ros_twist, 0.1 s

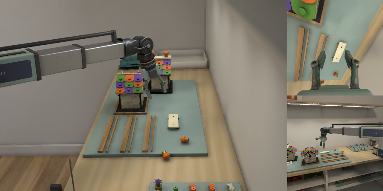R 553 -648 146, 11 -22 -97, 36 -90 24, 57. Base. Camera -977 -720 730, 93 8 -36, 6 -100 -5

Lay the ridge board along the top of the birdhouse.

twist: {linear: {x: -0.049, y: -0.132, z: -0.110}, angular: {x: 0.50, y: 0.19, z: -0.79}}
gripper: {position: 0.057}
cmd_vel: {linear: {x: 0.000, y: 0.000}, angular: {z: 0.00}}
